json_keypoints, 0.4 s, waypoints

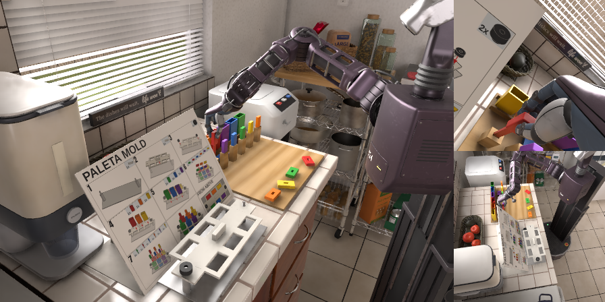R 531 -242 164, 1 2 -100, 83 -56 0, 7, tips 12 29 105, 20 47 106, 5 49 105, -9 36 47, -18 36 43. Base. Camera 473 739 643, 2 -88 -48, -100 -4 3
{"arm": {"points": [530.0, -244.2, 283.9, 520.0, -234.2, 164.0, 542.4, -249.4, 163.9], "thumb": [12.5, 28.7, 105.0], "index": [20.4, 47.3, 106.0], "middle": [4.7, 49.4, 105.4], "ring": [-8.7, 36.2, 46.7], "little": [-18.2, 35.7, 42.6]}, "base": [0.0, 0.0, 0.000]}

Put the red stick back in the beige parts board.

{"arm": {"points": [530.6, -243.8, 274.6, 523.5, -235.8, 154.6, 540.1, -247.1, 154.6], "thumb": [16.6, 47.5, 98.3], "index": [17.6, 36.6, 102.2], "middle": [4.5, 42.6, 102.0], "ring": [-8.8, 36.4, 46.3], "little": [-17.7, 34.7, 43.6]}, "base": [0.1, -0.4, 0.001]}
